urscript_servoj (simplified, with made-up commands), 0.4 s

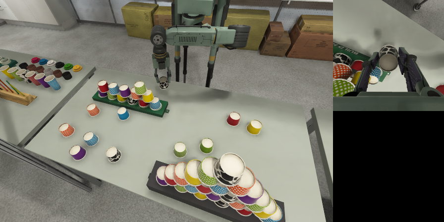R joints -54 106 74 122 -112 -94 -97, 600 -70 929, 0 0 -100, -44 90 0, 50. Torso joints 607. Base. Camera 1234 217 1517, -57 -26 -78, -33 94 -7
servoj([-0.9452, 1.8538, 1.2945, 2.1340, -1.9594, -1.6465, -1.6992])
rq_move(149)
set_torso([0.607])
set_base([0.000, 0.000, 0.0000])

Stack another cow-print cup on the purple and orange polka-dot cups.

servoj([-0.8343, 1.8336, 1.2719, 2.0712, -1.9454, -1.6907, -1.4268])
rq_move(150)
set_base([0.000, 0.000, 0.0001])
